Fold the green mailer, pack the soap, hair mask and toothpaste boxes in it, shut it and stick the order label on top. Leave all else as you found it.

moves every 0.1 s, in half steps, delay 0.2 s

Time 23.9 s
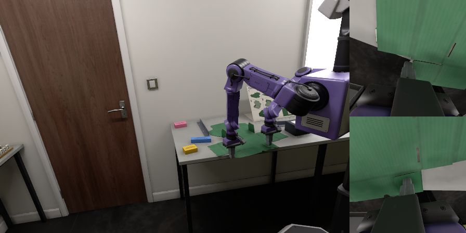C521 R634670539500600500595500531000e698572572 L570674518499600500595501531000e571540492

hold
L509488503
L511474505
L514458507e495468472
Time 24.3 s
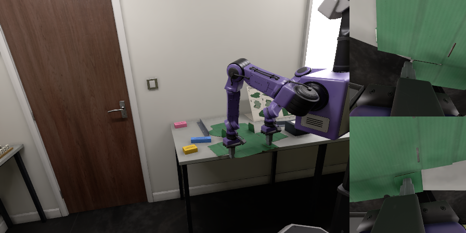C521 R634670539500600500595500531000e698572572 L570674518499600500595501531000e572540492

L521448510
L528442513
L536440517
L549450522
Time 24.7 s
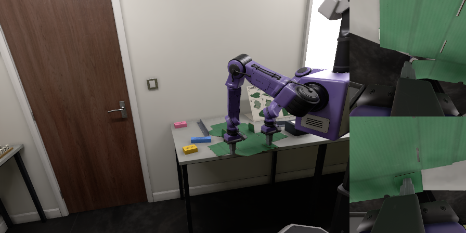C521 R634670539500600500595500531000e698572572 L572665518499600500595501531000e572533487

L561462526
L573480530
L581498530
L579520528
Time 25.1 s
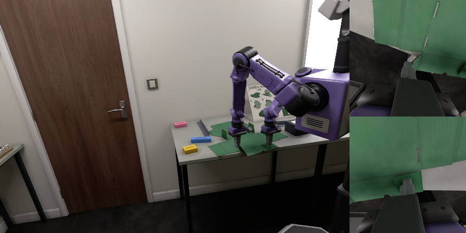C521 R634670539500600500595500531000e698572572 L582658522499600500595501530000e579526488

L571542527
L555560521
L537568516
L519558511
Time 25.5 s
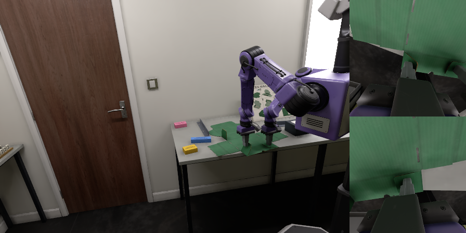C521 R634670539500600500595500531000e698572572 L595663526499600500595501531000e589530498

L504542507
L498522504
L497514502
hold
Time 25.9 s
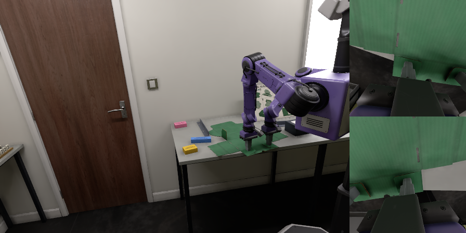C521 R634670539500600500595500531000e698572572 L598670528500600500595500531000e592536502

hold
R503490501496500498500 L494480499
R504468502491500497500 L492446498500500500510e481454465
R506446501488500496500 L489410498500500500509e475430442
R506434498488500496500 L491396504498500501537e472428434
